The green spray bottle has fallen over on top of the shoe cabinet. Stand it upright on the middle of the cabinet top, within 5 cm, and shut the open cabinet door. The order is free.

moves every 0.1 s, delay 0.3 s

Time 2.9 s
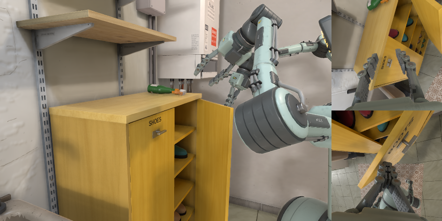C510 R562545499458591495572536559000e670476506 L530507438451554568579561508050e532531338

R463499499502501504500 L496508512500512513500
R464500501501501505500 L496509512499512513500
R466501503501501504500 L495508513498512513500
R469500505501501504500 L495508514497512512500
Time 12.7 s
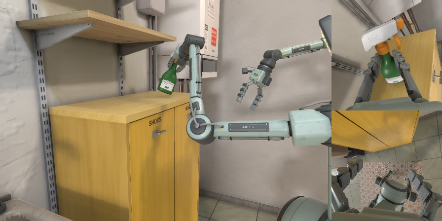C510 R585541496456590496571537560116e696472506 L504497517470533590590540515032e526550421

L468499473509491489500
L466500474508492489500
L463501477506492490500
L462501481505493490500
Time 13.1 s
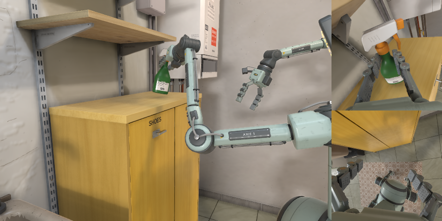C510 R585541496456590496571537560116e696472506 L494496507464526589592523531032e524556414

L466501487503495492500
L474500493501497494500
L486499498
hold
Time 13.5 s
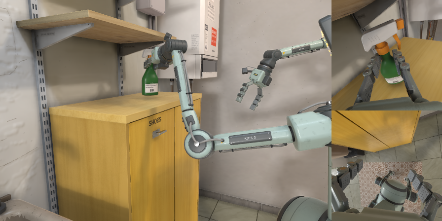C510 R585541496456590496571537560116e696472506 L476497498459526587591506541032e523557410

L501499500
hold
hold
hold
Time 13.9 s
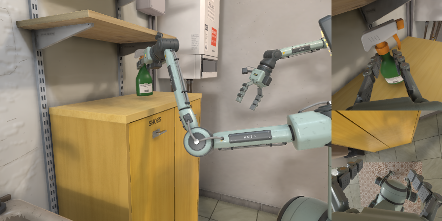C510 R585541496456590496571537560116e696472506 L474497498458526587591504542032e523555410

hold
L501499500
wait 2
L502504500500500501500
L503508501499500502500
L502510502499500502500
L502510502499500502500
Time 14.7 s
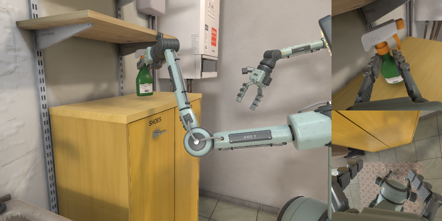C510 R585541496456590496571537560116e696472506 L474498498458526587591505542032e523556410

L502507501
L500508500499500500515
hold
hold
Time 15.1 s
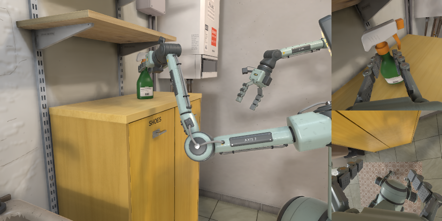C510 R586541496456590496571537560116e696471506 L475501499457525587590509542032e523559409

hold
L498507501
hold
hold
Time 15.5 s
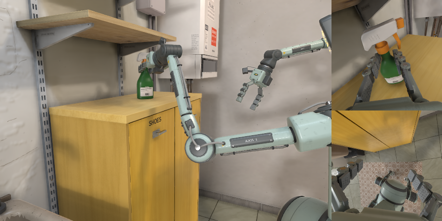C510 R585541496456590496571537560116e696472506 L475503499457526587590508542047e523560408

hold
hold
hold
L501499499500500500540
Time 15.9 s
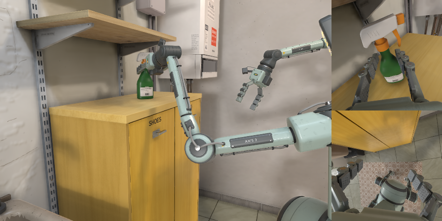C510 R585541496456590496571537560116e696472506 L475503499458527587590508542048e523560408

L504498492500500500540
L509496484500500500540
L514493474500500500540
L518491467500500500540
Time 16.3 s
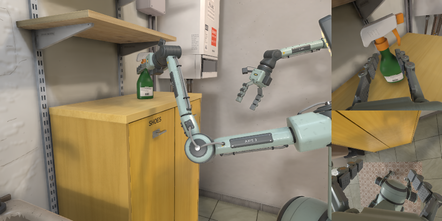C510 R585541496456590496571537560116e696472506 L476502496457527586590508542048e523560407

L520489464500500500540
L519491467499500500540
L511495480499500500540
L503498493500501499529
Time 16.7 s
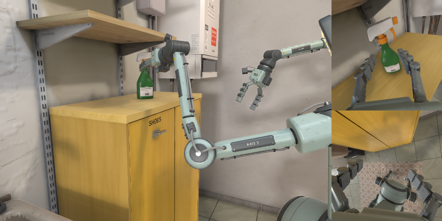C510 R585541496456590496571537560116e696472506 L484498482457526586590509542081e522561400

L500500500500501499500
R500500500
hold
hold
